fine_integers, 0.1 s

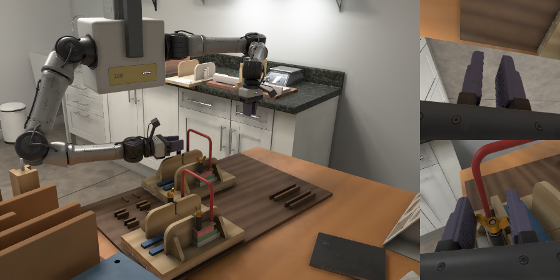R 341 48 170, 16 99 -1, 99 -16 0, 37. L 378 374 251, 0 0 -100, 9 -100 0, 18. Base. Camera 1475 -659 698, -74 56 -36, 60 80 3
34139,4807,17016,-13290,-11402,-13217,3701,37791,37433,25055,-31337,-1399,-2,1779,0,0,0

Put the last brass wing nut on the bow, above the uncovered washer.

34029,4894,17013,-13240,-11448,-13284,5201,37767,37457,25055,-31336,-1399,-2,1779,10,3,0
